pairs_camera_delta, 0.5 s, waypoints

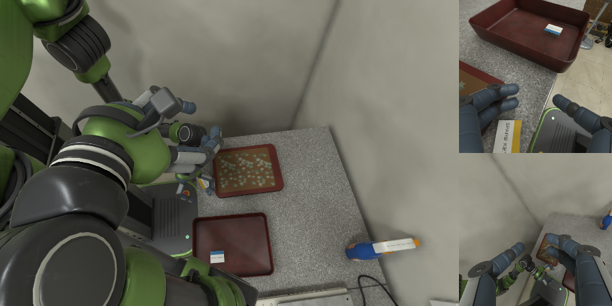R -45 -42 330, 51 -29 81, 58 81 -8, 33, tips 0 -26 145, 12 25 147, -12 25 147. L -100 163 853, 38 86 34, -88 45 -16, 47, tips 0 33 131, 12 -31 132, -12 -31 132. Camera 1732, -4 -46 -89

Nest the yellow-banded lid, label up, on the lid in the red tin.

R: position x=+0 y=+0 z=+0 grip=+1 thumb thumb_x=+0 thumb_y=+0 thumb_z=+0 index index_x=+0 index_y=+0 index_z=+0 middle middle_x=+0 middle_y=+0 middle_z=+0 | L: position x=+11 y=-65 z=+0 rotation rx=+1.8 ry=-15.1 rz=-28.0 grip=+4 thumb thumb_x=+0 thumb_y=+2 thumb_z=+1 index index_x=+0 index_y=-2 index_z=+1 middle middle_x=+0 middle_y=-2 middle_z=+1
